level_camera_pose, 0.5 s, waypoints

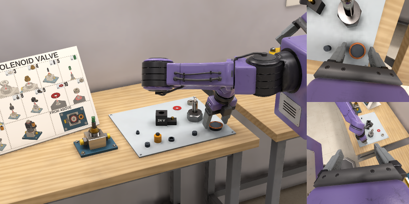R 420 609 1548, -74 67 -5, -18 -14 97, 94. L 207 911 1597, -14 94 32, 91 0 42, 67. Base. Camera 1782, -1 46 89, 100 2 0
R605652637426567495482486597094 L552728649486594532591500542067 B500500500

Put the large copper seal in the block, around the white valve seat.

L552727649486594532591500542049
